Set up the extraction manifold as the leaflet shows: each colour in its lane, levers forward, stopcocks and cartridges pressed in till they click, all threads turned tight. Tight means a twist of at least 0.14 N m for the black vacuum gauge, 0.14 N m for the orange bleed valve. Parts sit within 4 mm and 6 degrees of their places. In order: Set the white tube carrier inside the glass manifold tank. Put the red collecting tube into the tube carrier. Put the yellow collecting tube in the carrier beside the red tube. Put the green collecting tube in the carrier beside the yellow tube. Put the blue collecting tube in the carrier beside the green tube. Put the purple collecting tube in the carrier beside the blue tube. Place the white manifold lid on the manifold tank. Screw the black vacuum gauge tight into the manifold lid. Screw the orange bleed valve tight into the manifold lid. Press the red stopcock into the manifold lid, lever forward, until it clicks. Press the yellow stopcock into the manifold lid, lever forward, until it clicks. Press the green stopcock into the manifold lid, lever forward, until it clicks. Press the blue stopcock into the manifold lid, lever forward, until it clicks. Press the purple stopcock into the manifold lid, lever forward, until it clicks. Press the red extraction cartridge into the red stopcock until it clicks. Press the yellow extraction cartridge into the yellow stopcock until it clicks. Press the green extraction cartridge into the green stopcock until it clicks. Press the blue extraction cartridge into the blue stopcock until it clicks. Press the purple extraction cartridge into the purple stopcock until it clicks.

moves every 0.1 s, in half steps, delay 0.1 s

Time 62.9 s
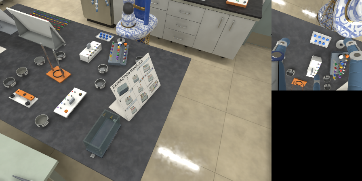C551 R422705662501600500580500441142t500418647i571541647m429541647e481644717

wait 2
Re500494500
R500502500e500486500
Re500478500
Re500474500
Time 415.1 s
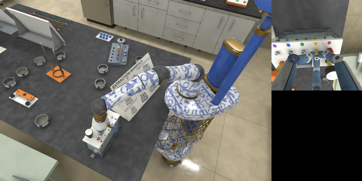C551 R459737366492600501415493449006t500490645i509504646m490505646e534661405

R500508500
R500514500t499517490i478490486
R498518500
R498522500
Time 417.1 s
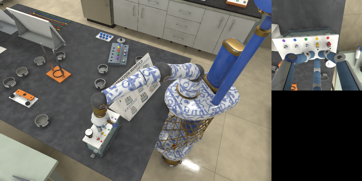C551 R460724370491600501415493448014t500485645i513506645m487509646e537653408

R514438585501494504500t500498501i502502501m498500501e539424541
R514446595502494502500t500498501
R514452597502494502500m499500501
R515454599503494504500
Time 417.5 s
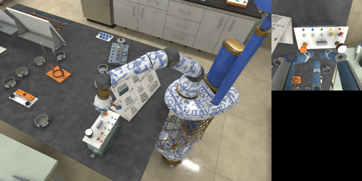C551 R463712389488599501418490444018t500483646i515508646m485509647e546638418

R515458601503494504500
R515464603502494502500
R516474605502492502500
R516484605503492504500
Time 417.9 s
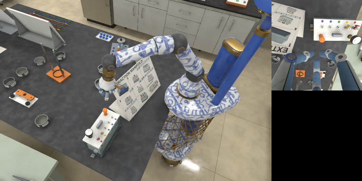C551 R466704411485599501421488440018t500483646i515508646m485509647e554628430

R516492607503494504500
R516496607502494502500
R514500607502494502500
R515500609503494504500
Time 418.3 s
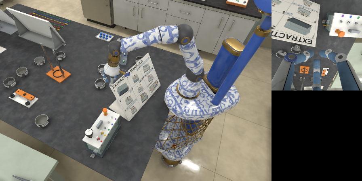C551 R469703434482598501425487436018t500483646i515508646m485509647e560623439

R517500609503494504500
R516500607503494504500
R514502607505494503500
R514502607503494504500
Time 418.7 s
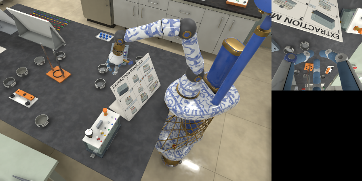C551 R472703458479598502428486432018t500483646i515508646m485509647e564620446

R516510607503494504500
R516518607503494504500
R515530601503494504500
R514540597503494504500
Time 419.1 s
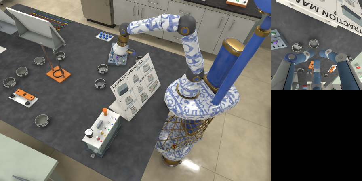C551 R475707480476597501432484428018t500483646i515508646m485509647e564620453

R514548595503494504500
R514552595503494504500
R512552596503494504500
R513552593503494505500
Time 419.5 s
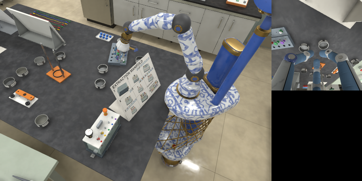C551 R478718501474596501436484425018t500483646i515508646m485509647e559624461

R513552593503494505500
R513554593505494503500
R513554593505494503500
R514552595503494505500
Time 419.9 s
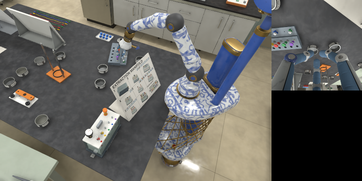C551 R481730521471596502440484422018t500483646i515508646m485509647e554630473

R514552595503494505500
R513552593503494505500
R513554591503494505500
R512560587503494504500
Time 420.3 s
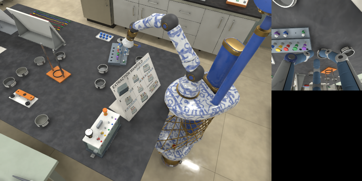C551 R484741542468595502445483418018t500483646i515508646m485509647e551640488

R508574570503496504500
R506586546503498504500
R503576524e484546532
R501558506
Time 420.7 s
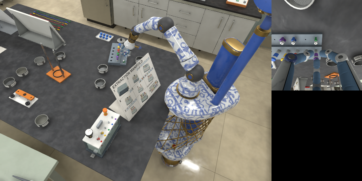C551 R486758553466594502447483417018t500483646i515508646m485509647e548651499

R498532498
hold
hold
hold
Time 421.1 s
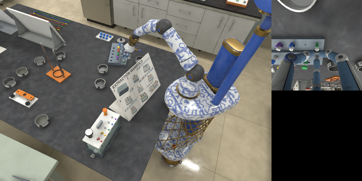C551 R486762553466594503447483417018t500483646i515508646m485509647e548654500

hold
hold
R498500498
hold
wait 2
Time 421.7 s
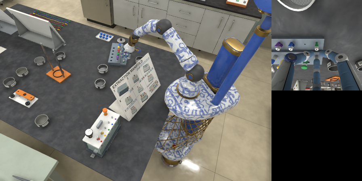C551 R485762553466594503447483417018t500483646i515508646m485509647e547654500

R498512500
R494526501498502500500
R490532502498504500500
R490530502
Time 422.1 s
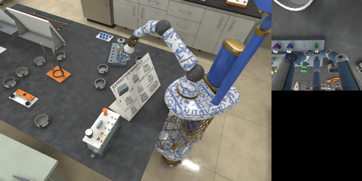C551 R484767553466594502446482418018t500483646i515508646m485509647e546657501

R492528500
R492524500
R494518499
R496512501
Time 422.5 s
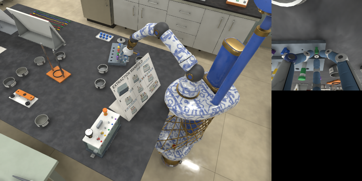C551 R482772553466594502445482418018t500483646i515508646m485509647e544661503

hold
hold
Rt500502501i498499501m503498500
Rt500504501i497498501m505497500
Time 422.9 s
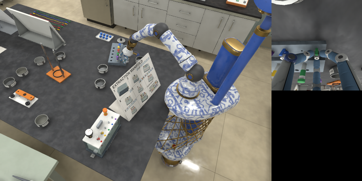C551 R482773553466594502445482418018t500483647i514508646m485508647e544662503

Rt500505500i496498500m505497500
Rt500506499i495497499m505497499
Ri497498499m505497499
Rt500507497i491495495m509495495
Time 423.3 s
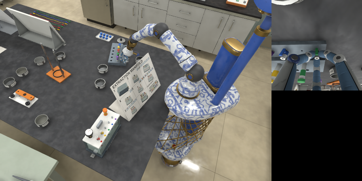C551 R482773553466594502445482418010t500488647i512507647m489506647e544662503

Rt500514492i482490488m518490488
Rt500519488i475486482m524486482
Rm522487484
hold
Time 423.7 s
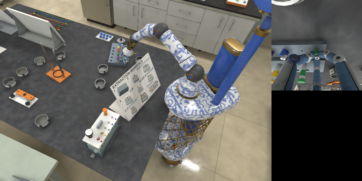C551 R482773553466594502445482418006t500489646i510506646m492505646e544662503

hold
R498486500i477486483
R498472500
R500452498
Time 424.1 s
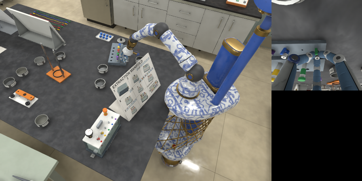C551 R482770553466594502445482418006t500489646i511506646m492505646e545660502

R502436500
R502416500
R501400496
R497396478500502498500
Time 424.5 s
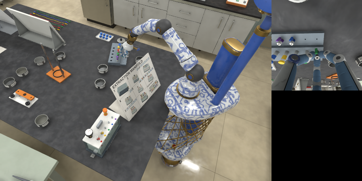C551 R482753553466594503445482418006t500489646i511506646m492505646e548650497

R495404458
R492422432497504496500
R490438412497504496500e505446427
R490448402497504495500
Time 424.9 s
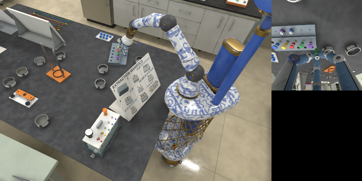C551 R481735540467594503443483420005t500489646i511506646m492505646e550638484

R489452398497506495500
R489454400499506494500
R489452398499506494500i477485483m520487485
R489452398497506495500
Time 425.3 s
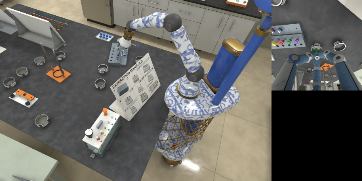C551 R478725518470595504439484423005t500489646i511506646m492505646e554628469

R489454398497504496500
R489454400497504496500
R489452400497506495500
R489452400497506495500
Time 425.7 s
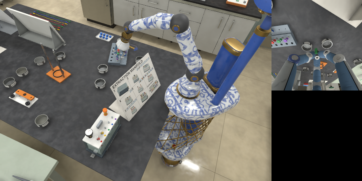C551 R476714497473596504435485426005t500489646i511506646m493505646e560623458

R489452400497506495500
R489454400
R489456400499504496500
R489458398499506496500
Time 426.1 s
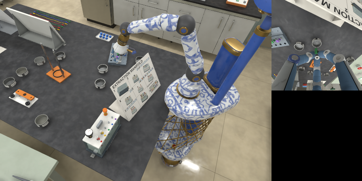C551 R474704475476597504432486428005t500489646i511506646m493505646e565620450

R489462398499506494500
R488472396497506495500
R486480393497506496500
R487488390497504496500
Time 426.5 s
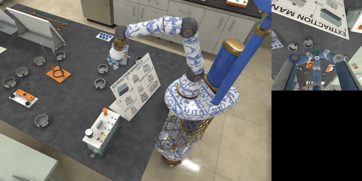C551 R472698452480598504428488432005t500489646i511506646m493505645e565620444

R487494390499504496500t501517490i476485482m519487486
R487498390499506496500
R487502390497506496500
R488510392497506496500
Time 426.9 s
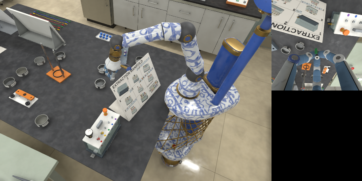C551 R469697428483598504425490435005t500489646i511506646m492505646e560623436

R488518394497506496500
R488532396499506496500
R489546400499506496500t501517490
R489558406497504496500t501517490e469536447
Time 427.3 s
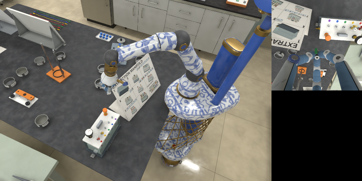C551 R467704406486599505421492439005t500489646i511506646m492505646e553629427

R490564412498504498500t501518490e471540449
R490566414500506498500t501518490
R491568416498506498500t501518490
R491572418497506496500t501518490
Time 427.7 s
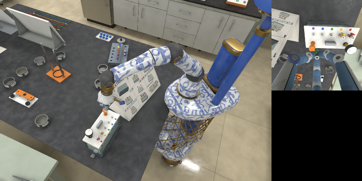C551 R465718387489599505419494442005t500489646i511506646m492505645e546639416

R492572424t502518490
R493564446500502500500t502518489m518488486
R496550472498502500500t502518489
R498528492t502518490i476485482
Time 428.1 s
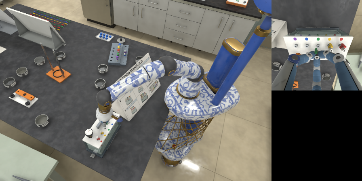C551 R464732375491599505417495444005t500489646i511506646m493505645e540650408

Rt502518490m518488487
Rt502518489
Rt502518489
Rt502518489m517488487
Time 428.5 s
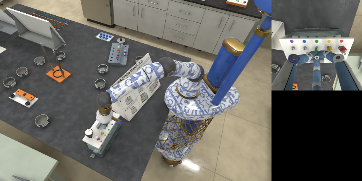C551 R464733375491599504417495444005t500489646i511505646m493505645e540650408

R500500500t502518489i475485481
R498502500498508498500t502518489
R496506503494520493500t502518489
R495508505492526489500t502518489
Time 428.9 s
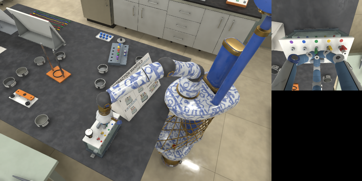C551 R463734375493600503413496450005t500489646i511505646m493504645e539651408

R496508503492522491500t502518490m517488488
R500510502495512495500t502518490
R500510500t502518489
R500510500500502500500t502519489
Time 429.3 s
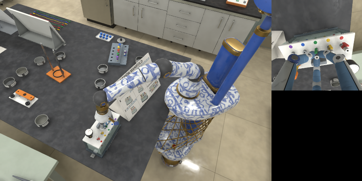C551 R463736376498600500408498460005t500489646i511505646m492504645e536653409

R500510500t502519489
Rt502518489
R500502500t502518489
Rt502518489m517489488
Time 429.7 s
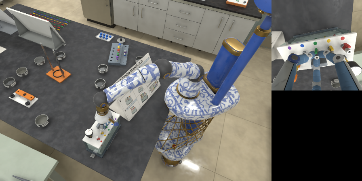C551 R463737376497600500408498460005t500489646i511505646m492504645e536654409

Rt502518489
Rt502518489
R500504500t502518490
R500510500500498500500t502518490
R500514500500496500500t502518489m516489488
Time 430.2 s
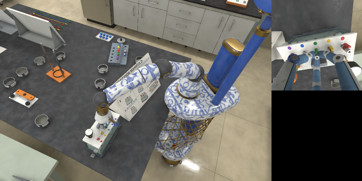C551 R463738375497600500408497460005t500489646i511506646m492504645e536654409

R498520500t502518490i476485482
R498520500500498500500t502518490m516489489
R500518500t502518490
Ri477487484m521488485
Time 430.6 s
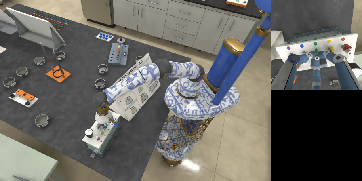C551 R463738375496600500409497458005t500489646i510506646m492504645e536654409

hold
hold
R500508500
R500498500t500514493i482489489m516491490
R500498500t500505498i493496497m506497497
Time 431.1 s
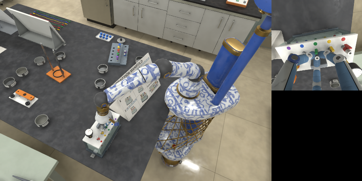C551 R463738376497600500409497458005t500489646i510506646m493505645e536654409

R500498500t500499500i500500499m499500500
R500496500i500501499
R498494500t500498499i501501499m499500499
R500482500
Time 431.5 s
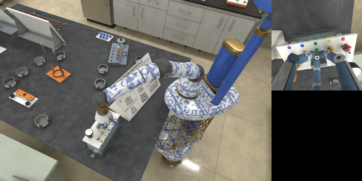C551 R463737376497600500409497458010t500487646i512508646m491506646e536653409

R502466502t500499499m499501499
R511450512t500498500i501501500m498501500
R517442525500498500500i502501500m497502501
R533438548500496502500t500498501m496502502
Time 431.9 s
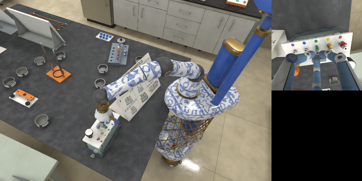C551 R464729377497600500409497458013t500485646i513508646m489506645e540647412

R547438568503494504500i502500501
R553438577503492504500m497501501
R555440578501492504500t500499500
R556444580502492502500m499501500
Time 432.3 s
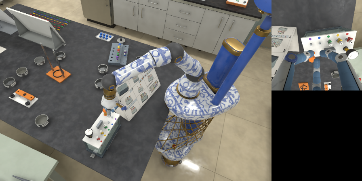C551 R474716391493600500412494454018t500483646i515509647m486508646e554630422

R556446582502492502500
R558454584502494502500
R561464587503494504500
R566478588503492504500
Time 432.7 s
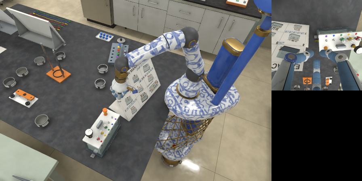C551 R486705409490600500414491449019t500482646i515509647m485509646e570619434

R566488588502492502500
R560496594504492501500
R552500600504492501500
R538500604503494504500
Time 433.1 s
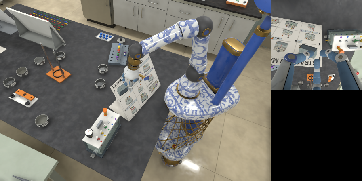C551 R499703428487599500418489444019t500482646i515509647m485509646e585614445

R525500609503494504500
R513500610502492502500
R507500611502492502500
R509500611505494503500
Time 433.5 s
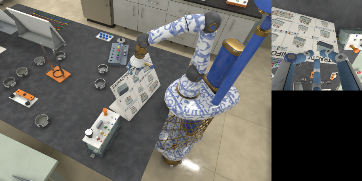C551 R504703451484599500422487439019t500482646i515509647m485509646e591614449

R517500611505494503500
R525500609503494504500
R531500608503494504500
R530500606505492503500
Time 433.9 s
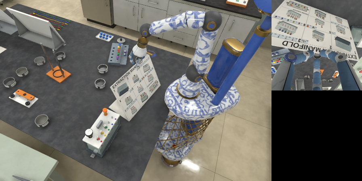C551 R508703475481598500425486435019t500482646i515509647m485509646e594614452

R525500607505492503500
R510500608503494504500
R496502609503494505500
R479506606505494505500
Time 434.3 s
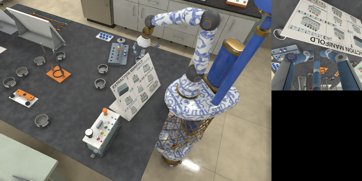C551 R512703498478598500429484431019t500482646i515509647m485509646e586614453

R466512603505494503500
R462526600503492504500
R463542596503492505500
R468554591505494505500
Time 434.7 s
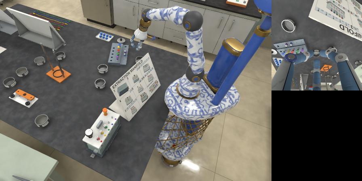C551 R505707521476597501434484427019t500482646i515508647m485509646e565621460

R469560586505494505500
R471564586504494507500
R471566586504494507500
R471566584503494505500e450560566
